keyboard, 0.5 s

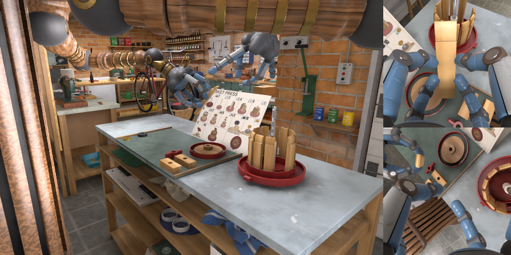R 182 73 927, -35 84 42, 40 54 -74, 27, tips 0 -23 179, 145 0 158, 0 24 179, -145 0 158. L 47 168 1036, 74 60 -31, 11 -57 -82, 39, tips 0 30 177, 29 -4 176, 3 -29 176, -28 2 177. Base. Camera 439, 0 27 96, 100 2 0

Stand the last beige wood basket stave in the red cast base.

R> a62 f11 w70 i16 q22 l13 L> d1 r1 s1 l1 x15
